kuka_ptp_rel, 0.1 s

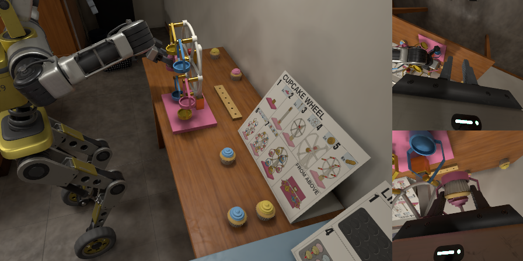R joints 106 7 -114 98 -129 83 114, 545 -18 191, 78 -20 -60, 25 97 0, 58. L joints 139 67 -97 122 -53 91 -128, 318 202 372, 18 -29 -94, 18 95 -26, 24. Torso joints 339. Base. Camera 117 -960 768, 36 62 -70, 86 -50 0

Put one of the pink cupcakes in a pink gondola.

R: PTP_REL {A1 -0.05, A2 -0.05, A3 -0.03, A4 -0.07, A5 -0.03, A6 -0.03, A7 0.00}
R: GRIP(71.9)
